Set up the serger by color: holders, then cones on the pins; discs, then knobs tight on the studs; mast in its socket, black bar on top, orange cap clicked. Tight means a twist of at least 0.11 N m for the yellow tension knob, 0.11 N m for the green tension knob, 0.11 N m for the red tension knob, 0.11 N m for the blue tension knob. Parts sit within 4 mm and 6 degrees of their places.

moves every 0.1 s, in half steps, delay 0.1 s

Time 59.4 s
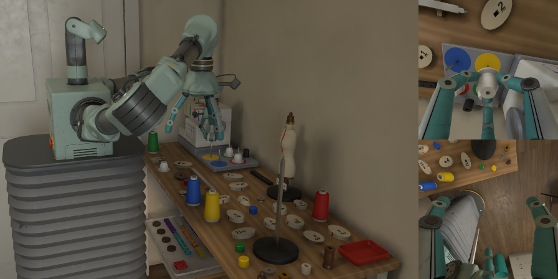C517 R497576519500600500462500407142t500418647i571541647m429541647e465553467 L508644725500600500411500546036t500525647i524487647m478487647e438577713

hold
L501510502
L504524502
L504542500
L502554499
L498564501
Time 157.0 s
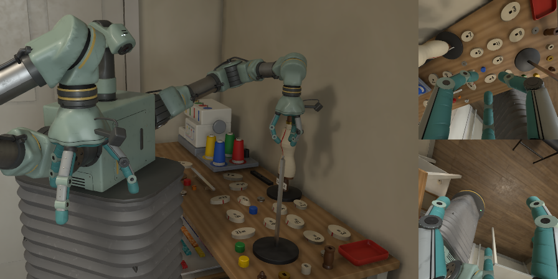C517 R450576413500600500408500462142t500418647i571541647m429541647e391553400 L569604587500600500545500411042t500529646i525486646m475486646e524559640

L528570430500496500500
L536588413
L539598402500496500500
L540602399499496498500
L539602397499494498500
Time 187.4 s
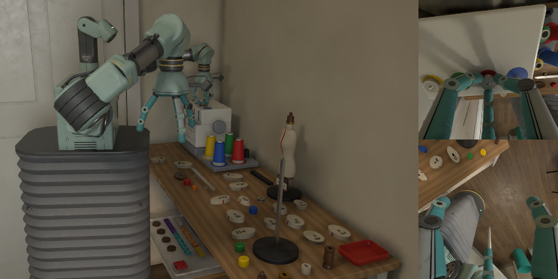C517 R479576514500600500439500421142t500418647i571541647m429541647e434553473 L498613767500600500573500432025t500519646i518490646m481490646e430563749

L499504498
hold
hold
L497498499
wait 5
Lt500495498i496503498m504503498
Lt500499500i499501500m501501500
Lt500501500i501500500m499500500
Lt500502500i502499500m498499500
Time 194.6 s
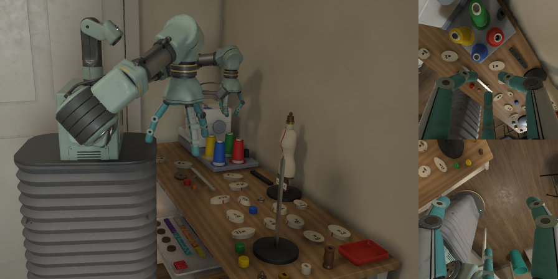C517 R487576491500600500439500421142t500418647i571541647m429541647e443553450 L528611693500600500597500526042t500529647i525485646m475486646e462564714

L541578389500432500500
L541580389500430500500
L541580389500430500500
L541580389500430500500
L541580389500430500500
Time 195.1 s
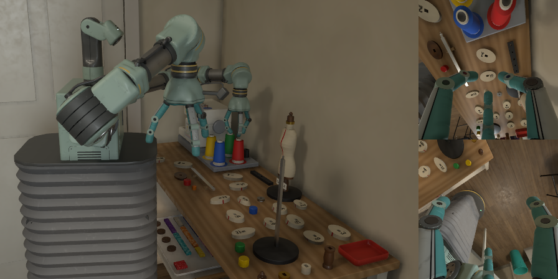C517 R488576491500600500439500421142t500418647i571541647m429541647e442553450 L536626672499600500576500565042t500529647i525485646m475486646e475575705

L541580389501430497500
L541580389501430497500
L541582389501430497500
L542580391500430500500
L541580389500430500500
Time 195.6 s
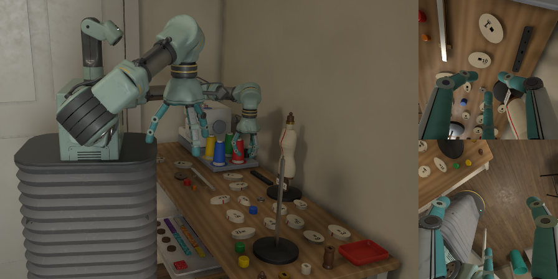C517 R488576491500600500439500421142t500418647i571541647m429541647e442553450 L545642650500600500538500592042t500529647i525485646m475486646e487587690

L542580391500430500500
L539580390499430498500
L538578393499432498500
L534570405499440498500
L527556421500450500500
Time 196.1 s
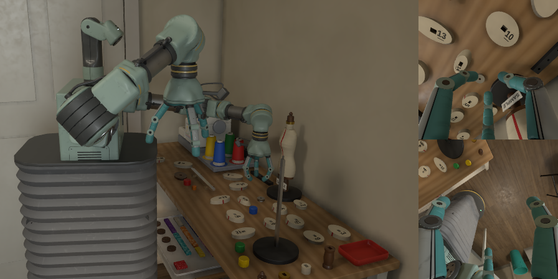C517 R488576491500600500439500421142t500418647i571541647m429541647e442553450 L553658629500600500494500600042t500529647i525485646m475486646e495599669

L517536450502466499500
L508518474
hold
hold
hold
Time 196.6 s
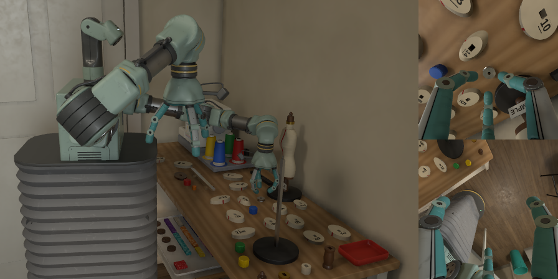C517 R488576491500600500439500421142t500418647i571541647m429541647e443552450 L556663623500600501479499598042t500529647i525485646m475486646e496602660

hold
L497520502
L494542506
L495556508
L494554506
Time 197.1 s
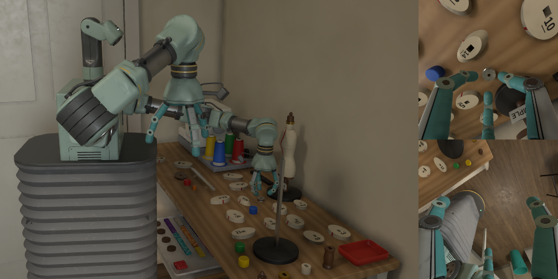C517 R488576491500600500439500421142t500418647i571541647m429541647e442553450 L556668623500600500479499598042t500529647i525485646m475486646e496605660

L498534504
L497518502
hold
hold
hold
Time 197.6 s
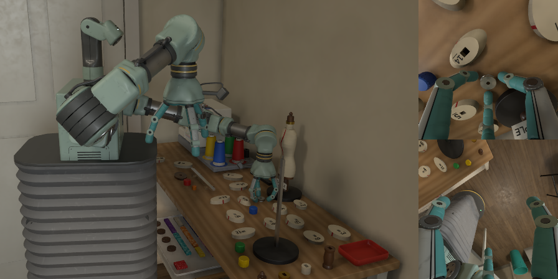C517 R487576491500600500439500421142t500418647i571541647m429541647e443553450 L556672623500600500479500598042t500529647i525485646m475486646e495607659

Lm499499501
hold
Li499500501
hold
Lm498499501
Lt500496500i496502500m503501501
Lt500495500i495503500m504502500
Lt500495500
Lt500495500i495503500m505503500
L495502503t500495500i495503500
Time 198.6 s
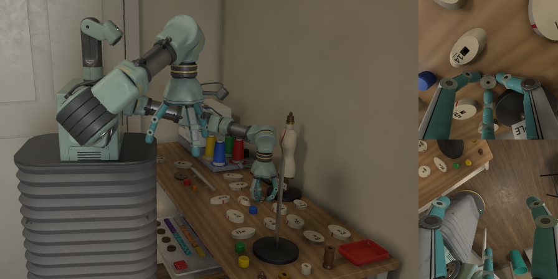C517 R488576491500600500439500421142t500418647i571541647m429541647e443553450 L556672623500600500479500598033t500524647i521488647m478487647e495607659

Lt500495500m504502500
Lt500495500i495503500m505503500
Lt500499499i498501499m501501499
Lt500497498i494503497m506503497
Lt500494497i491505496m509505496
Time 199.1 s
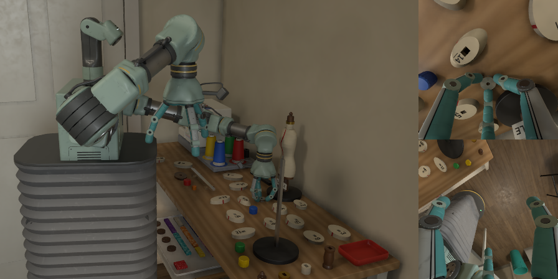C517 R487576491500600500439500421142t500418647i571541647m429541647e443552450 L556672623500600500479500598025t500520646i517490647m481489646e495607659

L496496505500500500500
L495472510500502500500i493504497m508504497
L489442521500504500500
L479418550500506500500
L464410584500508500500
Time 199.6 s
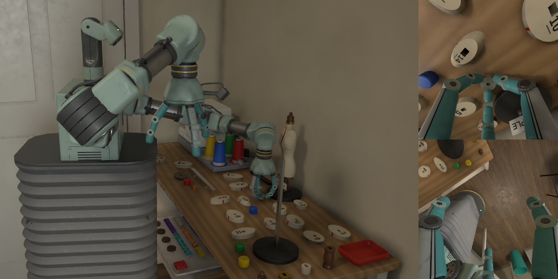C517 R488576491500600500439500421142t500418647i571541647m429541647e443552450 L555666625500600500480500598024t500519646i517491646m481489646e495604663

L453416612500508500500
L448422627500508500500
L447428632498508501500
L445432633498510501500
L445434633498510501500
